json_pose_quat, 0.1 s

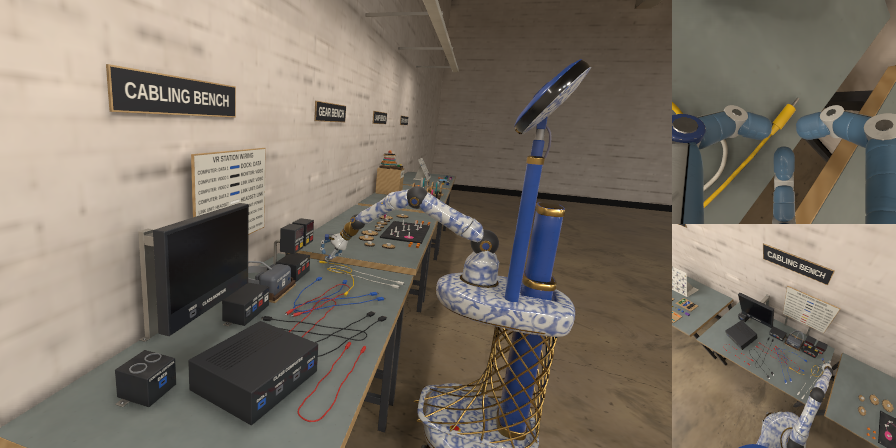R 784 -65 42, 61 -2 -79, 28 -93 24, 24, tips 0 -20 133, 18 10 132, -17 10 132. Base. Camera 144 1773 702, 30 -92 -24, -95 -32 6
{"arm": {"position": [0.784, -0.065, 0.042], "rotation": [0.072, 0.931, 0.176, 0.312], "gripper": 0.024, "thumb": [0.000, -0.020, 0.133], "index": [0.018, 0.010, 0.132], "middle": [-0.017, 0.010, 0.132]}, "base": [0.000, 0.000, 0.000]}

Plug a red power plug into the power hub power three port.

{"arm": {"position": [0.755, -0.065, 0.075], "rotation": [0.089, 0.939, 0.123, 0.308], "thumb": [0.000, -0.020, 0.132], "index": [0.017, 0.010, 0.132], "middle": [-0.017, 0.010, 0.133]}}
